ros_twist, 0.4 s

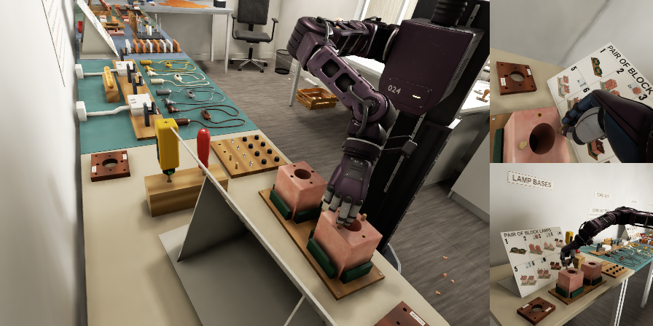R 573 96 140, 0 0 -100, 94 35 0, 0, tips 13 31 104, 20 44 106, 6 44 105, -8 34 52, -17 34 48. Base. Camera 1009 210 519, -62 -54 -57, -70 70 10

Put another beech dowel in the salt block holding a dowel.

twist: {linear: {x: 0.001, y: 0.000, z: -0.004}, angular: {x: 0.00, y: 0.00, z: 0.00}}
gripper: {position: 0.000}
thumb: {thumb_x: 0.000, thumb_y: 0.000, thumb_z: 0.000}
index: {index_x: 0.000, index_y: 0.000, index_z: 0.000}
middle: {middle_x: 0.000, middle_y: 0.000, middle_z: 0.000}
ring: {ring_x: 0.000, ring_y: 0.000, ring_z: 0.000}
little: {little_x: 0.000, little_y: 0.000, little_z: 0.000}
cmd_vel: {linear: {x: 0.000, y: 0.000}, angular: {z: 0.000}}
